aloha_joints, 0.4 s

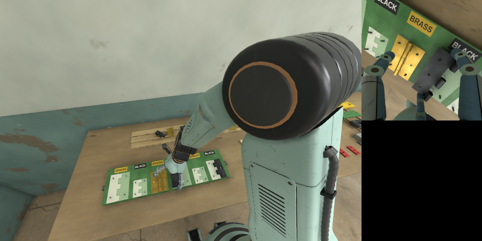R joints -21 17 134 40 20 72, 309 193 909, 1 28 -96, 0 -96 -28, 133, tips 0 -71 150, 68 34 148, -68 34 148. Torso joints 285. Base. Head -12 46. Camera 51 194 1538, 68 -14 -72, -20 -98 0
[-0.358, 0.305, 2.341, 0.705, 0.345, 1.263, 0.94, 0.000, -0.071, 0.150, 0.068, 0.034, 0.148, -0.068, 0.034, 0.148, 0.285, 0.000, 0.000, 0.000, -0.201, 0.800]

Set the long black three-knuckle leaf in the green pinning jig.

[-0.360, 0.310, 2.341, 0.710, 0.340, 1.257, 0.83, 0.000, -0.071, 0.150, 0.056, 0.032, 0.152, -0.056, 0.033, 0.152, 0.285, 0.000, 0.000, 0.000, -0.200, 0.799]
